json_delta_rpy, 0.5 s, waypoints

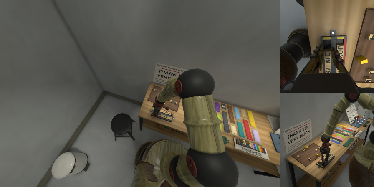R 428 152 60, 0 0 -100, 100 -7 0, 25. Base. Camera 43 212 960, 53 14 -84, 26 -96 0

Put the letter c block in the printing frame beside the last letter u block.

{"arm": {"position": {"x": 0.2, "y": -3.4, "z": -20.7}, "rotation": {"roll": 0.2, "pitch": 0.2, "yaw": 0.1}, "grip": 0.12}, "base": {"forward": 0.2, "left": 0.1, "turn_left": 0.0}}
